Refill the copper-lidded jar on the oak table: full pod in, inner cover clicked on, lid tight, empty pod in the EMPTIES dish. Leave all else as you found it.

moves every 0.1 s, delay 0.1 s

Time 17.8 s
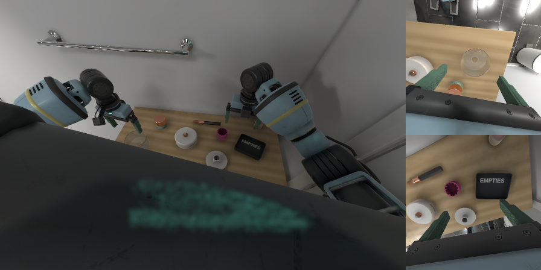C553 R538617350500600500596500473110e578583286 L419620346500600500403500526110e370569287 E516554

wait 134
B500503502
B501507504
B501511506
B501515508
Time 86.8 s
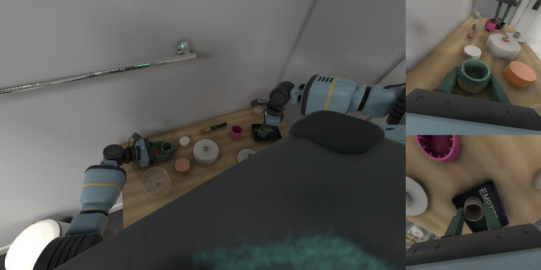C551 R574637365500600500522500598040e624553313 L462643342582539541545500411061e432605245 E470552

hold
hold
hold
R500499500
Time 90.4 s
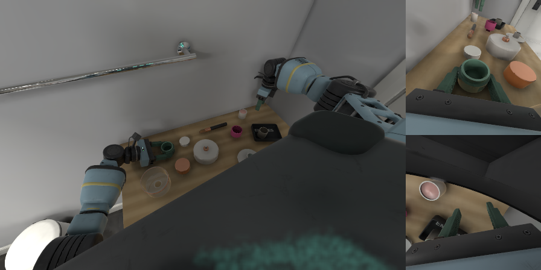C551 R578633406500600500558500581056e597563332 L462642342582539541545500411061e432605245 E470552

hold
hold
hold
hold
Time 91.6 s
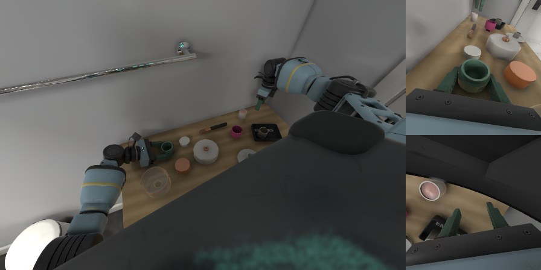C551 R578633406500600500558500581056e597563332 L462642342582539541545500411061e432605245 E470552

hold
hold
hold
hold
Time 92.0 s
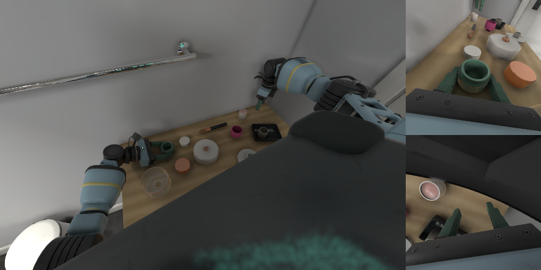C551 R578633406500600500558500581056e597563332 L462642342582539541545500411061e432605245 E470552

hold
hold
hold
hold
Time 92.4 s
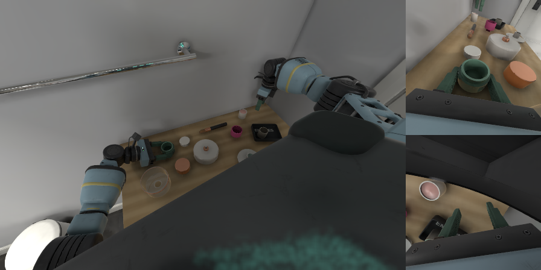C551 R578633406500600500558500581056e597563332 L462642342582539541545500411061e432605245 E470552

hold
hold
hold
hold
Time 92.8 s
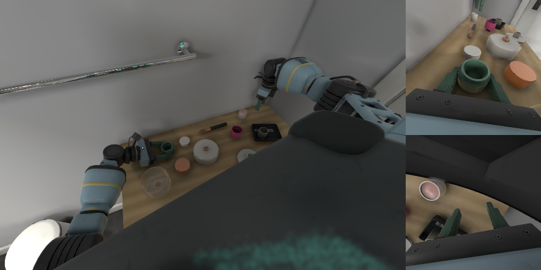C551 R578633406500600500558500581056e597563332 L462642342582539541545500411061e432605245 E470552

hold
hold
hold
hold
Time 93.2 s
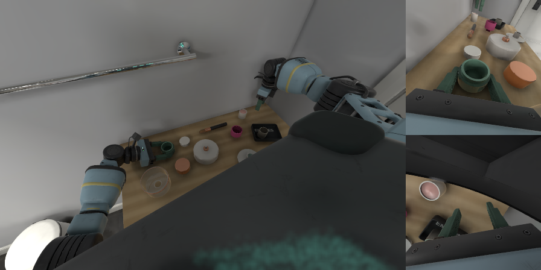C551 R578633406500600500558500581056e597563332 L462642342582539541545500411061e432605245 E470552

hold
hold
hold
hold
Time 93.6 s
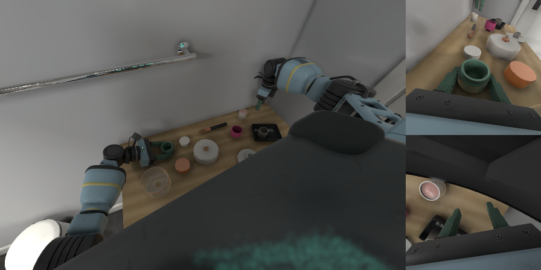C551 R578633406500600500558500581056e597563332 L462642342582539541545500411061e432605245 E470552

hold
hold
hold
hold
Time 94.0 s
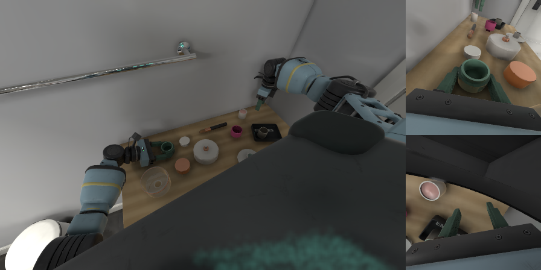C551 R578633406500600500558500581056e597563332 L462642342582539541545500411061e432605245 E470552

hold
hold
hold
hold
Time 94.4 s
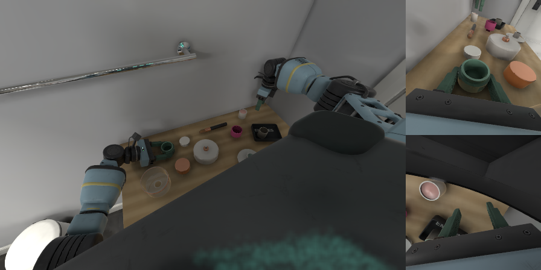C551 R578633406500600500558500581056e597563332 L462642342582539541545500411061e432605245 E470552

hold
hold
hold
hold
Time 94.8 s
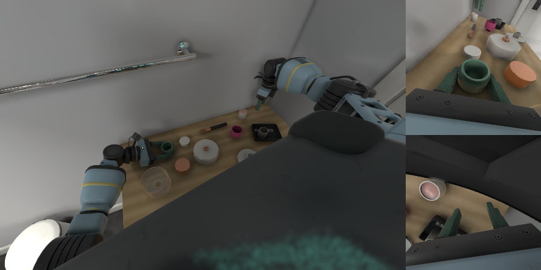C551 R578633406500600500558500581056e597563332 L462642342582539541545500411061e432605245 E470552

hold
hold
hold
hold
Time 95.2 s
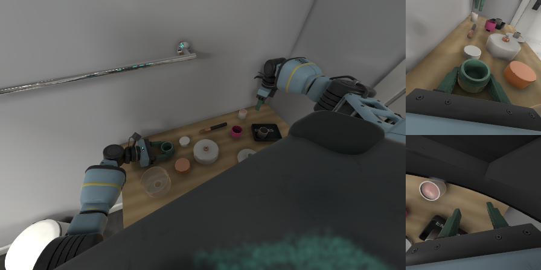C551 R578633406500600500558500581056e597563332 L462642342582539541545500411061e432605245 E470552

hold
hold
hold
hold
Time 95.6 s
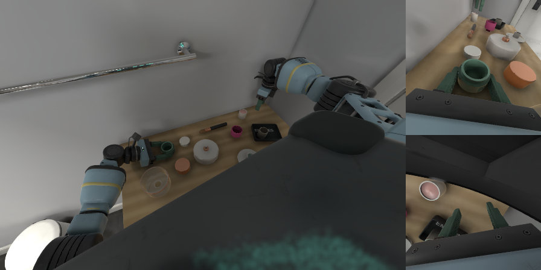C551 R578633406500600500558500581056e597563332 L462642342582539541545500411061e432605245 E470552

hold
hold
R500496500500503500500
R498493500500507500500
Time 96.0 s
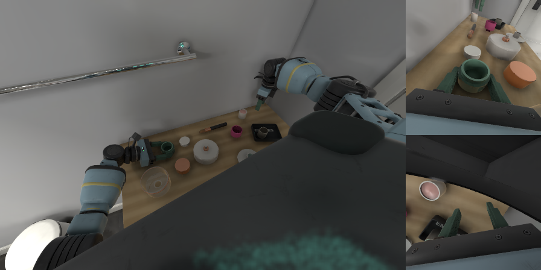C551 R578633406500600500559500580056e597563332 L462642342582539541545500411061e432605245 E470552

R492489498500512500500
R482487495500515500500
R469491491500516500500
R460499487499517500500
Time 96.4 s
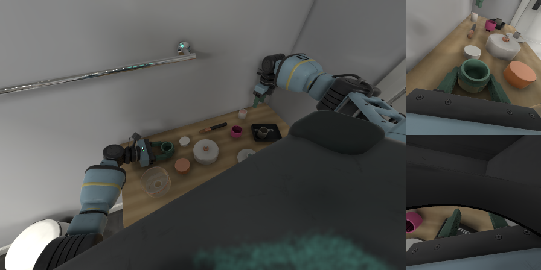C551 R571628404500600501574500567056e598562331 L462642342582539541545500411061e432605245 E470552

R460506487499517500500
R466510489500516500500
R478512493500513500500
R488511496500510500500
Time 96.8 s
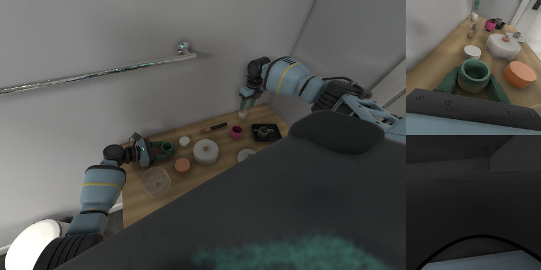C551 R557631399500600500588500548056e595565332 L462642342582539541545500411061e432605245 E470552

R495506499
R498502500
R500500500500500501500
hold
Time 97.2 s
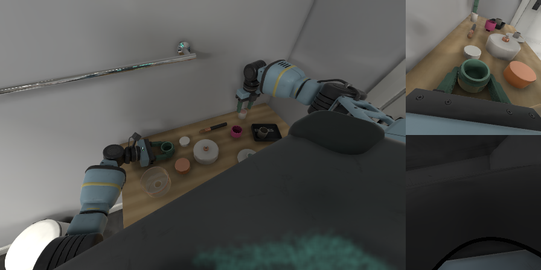C551 R555633398500600500590500544056e594566332 L462642342582539541545500411061e432605245 E470552

hold
hold
hold
hold
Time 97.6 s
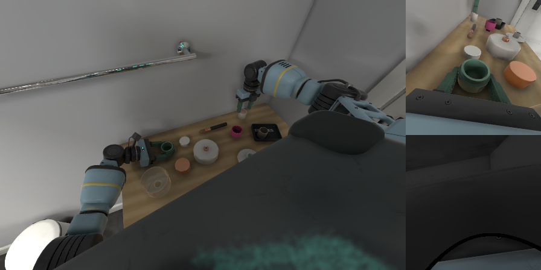C551 R555633398500600500590500544056e594566332 L462642342582539541545500411061e432605245 E470552

hold
hold
hold
hold
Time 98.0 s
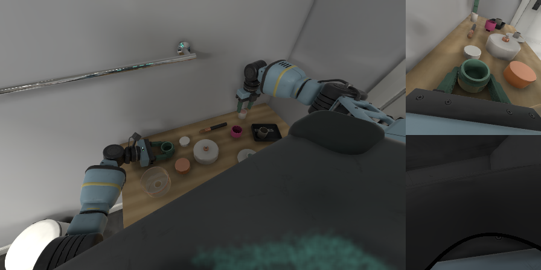C551 R555633398500600500590500544056e594566332 L462642342582539541545500411061e432605245 E470552

hold
hold
hold
hold
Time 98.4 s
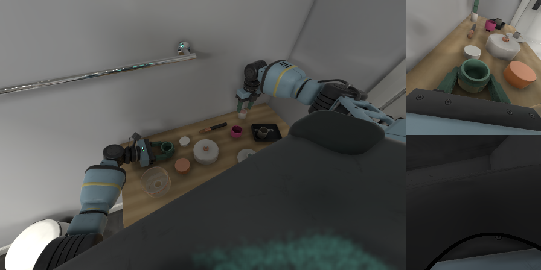C551 R555633398500600500590500544056e594566332 L462642342582539541545500411061e432605245 E470552

hold
hold
R500506500e499498501
R500511499500500500497
